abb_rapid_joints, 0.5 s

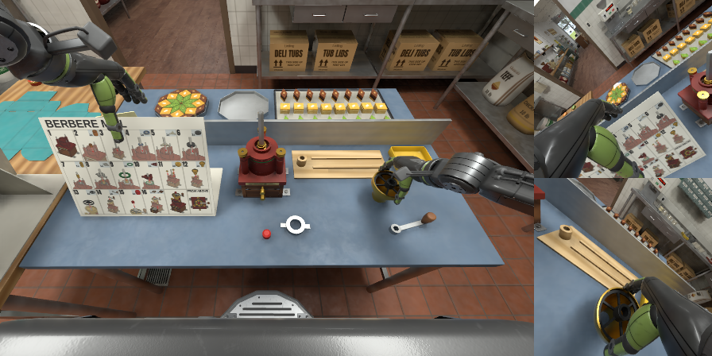R joints 70 80 -93 115 46 -44 54, 446 -365 93, 0 0 -100, 100 1 0, 95, tips 14 -7 124, 23 104 125, 6 102 125, -10 43 56, -22 41 51. L joints 105 70 -82 123 77 -84 53, 443 273 343, 0 0 -100, -100 0 0, 96, tips 15 12 123, 21 -106 124, 4 -106 125, -13 -107 122, -28 -104 102. Torso joints 458. Base. Head 0 54. Camera 95 -1 617, 58 0 -81, 0 -100 0
T_ROB_R: MoveAbsJ [69.8,80.3,-93.1,114.7,45.7,-43.7,53.8], vmax, fine, tool0;
T_ROB_R: g_MoveTo 94.9;
T_ROB_R: Set_thumb [13.7,-6.8,123.8];
T_ROB_R: Set_index [23.5,103.8,124.5];
T_ROB_R: Set_middle [6.0,102.5,125.3];
T_ROB_R: Set_ring [-10.2,42.7,55.8];
T_ROB_R: Set_little [-21.7,41.4,51.3];
T_ROB_L: MoveAbsJ [105.3,69.7,-81.8,122.7,77.1,-83.8,53.2], vmax, fine, tool0;
T_ROB_L: g_MoveTo 96.0;
T_ROB_L: Set_thumb [15.1,12.0,123.1];
T_ROB_L: Set_index [21.1,-105.6,124.2];
T_ROB_L: Set_middle [4.0,-106.2,125.3];
T_ROB_L: Set_ring [-12.5,-106.9,121.5];
T_ROB_L: Set_little [-28.1,-104.4,102.2];
Set_torso [458.3];
Set_base [0.0,0.0,0.0];
Set_head [0.1,54.4];

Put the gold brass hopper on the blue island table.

T_ROB_R: MoveAbsJ [71.3,79.1,-97.5,113.5,42.2,-42.0,56.9], vmax, fine, tool0;
T_ROB_R: g_MoveTo 80.0;
T_ROB_R: Set_thumb [15.7,19.2,126.8];
T_ROB_R: Set_index [22.2,88.7,127.6];
T_ROB_R: Set_middle [6.9,89.5,126.3];
T_ROB_R: Set_ring [-10.5,42.1,55.9];
T_ROB_R: Set_little [-20.9,40.6,52.2];
T_ROB_L: MoveAbsJ [105.3,69.6,-81.8,122.6,77.1,-83.9,53.2], vmax, fine, tool0;
Set_base [0.0,-0.1,0.0];
